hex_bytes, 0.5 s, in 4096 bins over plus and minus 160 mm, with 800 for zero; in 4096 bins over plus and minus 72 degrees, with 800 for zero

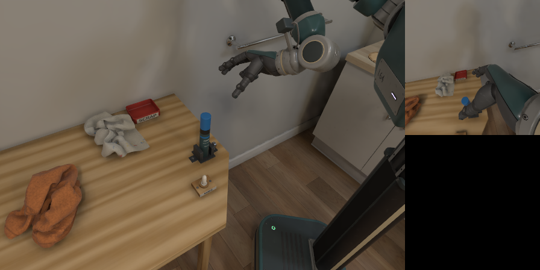R 87 378 584, -73 67 -15, -19 1 98, 96, tips 15 -12 123, 24 105 124, 6 106 125, -10 40 67, -22 39 60. Base. Camera 1469, 3 71 71, 100 -4 0

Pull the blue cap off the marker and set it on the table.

650808978800800800000800800800800800800800800800800800800800800800800800800
